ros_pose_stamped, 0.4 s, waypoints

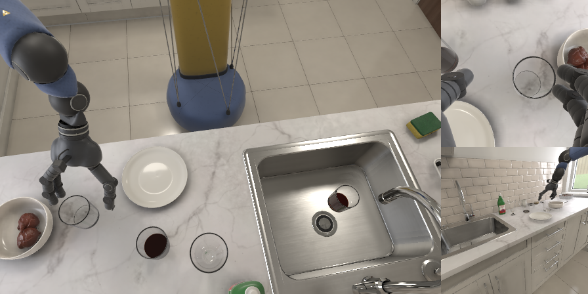R 955 -443 1053, 57 -19 -80, -31 -95 0, 112, tips 0 -68 177, 15 67 178, -15 66 178. Camera 1202 -160 1772, -42 10 -90, 17 99 3
pose: {position: {x: 0.9551, y: -0.4432, z: 1.0534}, orientation: {x: 0.937, y: -0.148, z: 0.313, w: 0.050}}
gripper: {position: 0.1125}
thumb: {thumb_x: 0.0000, thumb_y: -0.0682, thumb_z: 0.1766}
index: {index_x: 0.0152, index_y: 0.0672, index_z: 0.1779}
middle: {middle_x: -0.0152, middle_y: 0.0664, middle_z: 0.1784}

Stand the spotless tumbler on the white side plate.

pose: {position: {x: 0.9550, y: -0.4479, z: 1.0536}, orientation: {x: 0.936, y: -0.149, z: 0.314, w: 0.051}}
gripper: {position: 0.1128}
thumb: {thumb_x: 0.0000, thumb_y: -0.0684, thumb_z: 0.1766}
index: {index_x: 0.0152, index_y: 0.0673, index_z: 0.1778}
middle: {middle_x: -0.0152, middle_y: 0.0667, middle_z: 0.1783}
